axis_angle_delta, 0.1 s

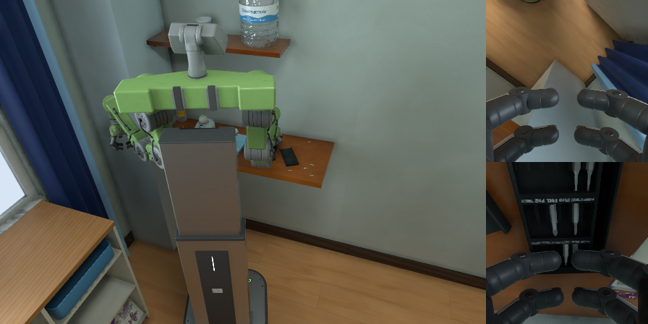R 581 -269 936, 34 -3 -94, 11 99 1, 7, tips 18 -12 130, 18 12 130, -18 12 130, -18 -11 130. L 368 484 1070, 1 0 -100, -34 94 0, 14, tips 18 15 131, 18 -14 130, -18 -14 130, -18 15 130. Base. Camera -1094 -211 2093, 79 5 -61, 3 -100 -4

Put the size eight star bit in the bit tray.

right position: -0.6 -0.4 1.5; rotation: -0.32 0.20 0.92 4.1; gripper: 1.3; thumb: 0.0 -0.3 0.0; index: 0.0 0.3 0.0; middle: 0.0 0.3 0.0; ring: 0.0 -0.3 0.0
left gripper: 1.4; thumb: 0.0 0.0 -0.1; index: 0.0 0.0 0.0; middle: 0.0 0.0 0.0; ring: 0.0 0.0 0.0
base: 0.0 0.0 0.0
